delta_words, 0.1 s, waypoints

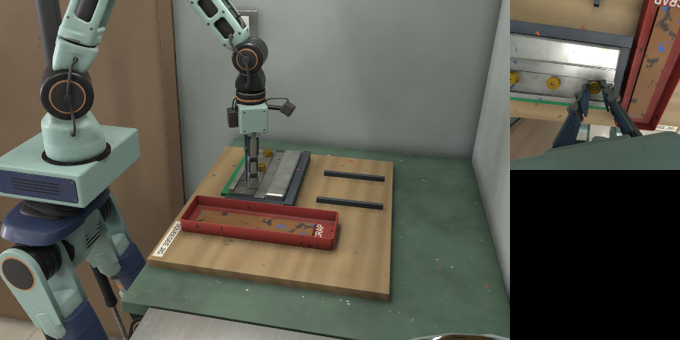R -7 570 1125, 1 100 1, 15 0 -99, 25. Base. Camera 644, 0 44 90, 100 0 0

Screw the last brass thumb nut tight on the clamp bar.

R right 0 tipaway 0 open 9 B499500500
